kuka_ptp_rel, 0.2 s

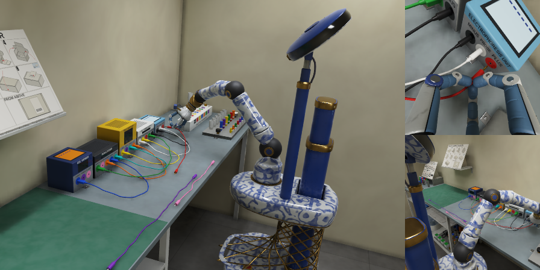R joints -2 35 -39 88 66 57 3, 658 -142 849, 56 27 -79, 42 -91 -2, 4, tips 0 -10 132, 8 5 130, -9 6 133. Torso joints 332. Base. Camera -186 1846 1573, 30 -90 -33, -94 -34 8

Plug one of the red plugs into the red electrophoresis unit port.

PTP_REL {A1 0.21, A2 0.90, A3 0.37, A4 -0.68, A5 0.45, A6 -0.23, A7 0.00}
GRIP(0.0)
SET_thumb({thumb_x 0.0, thumb_y 0.1, thumb_z 1.0})
SET_index({index_x 1.9, index_y 0.3, index_z 1.3})
SET_middle({middle_x -0.8, middle_y 1.0, middle_z 1.0})
